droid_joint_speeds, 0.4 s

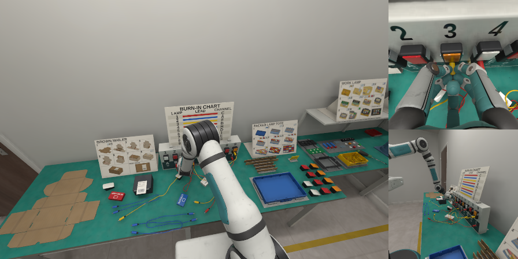R joints -18 55 107 31 -32 132, 691 137 145, 74 -5 -68, -58 -56 -59, 14, tips 0 -16 147, 16 -5 147, 5 7 143, 12 -17 93, -10 -2 143. Torso joints 834. Base. Camera 25 175 1010, 76 -12 -64, -16 -99 0

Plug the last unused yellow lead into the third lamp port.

[-0.01, -0.01, 0.06, -0.02, -0.04, 0.04, 0.92, 0.000, 0.000, 0.000, 0.000, 0.000, 0.000, 0.000, 0.000, 0.000, 0.000, 0.000, 0.000, 0.000, 0.000, 0.000, 0.000, 0.001, 0.000, -0.001]
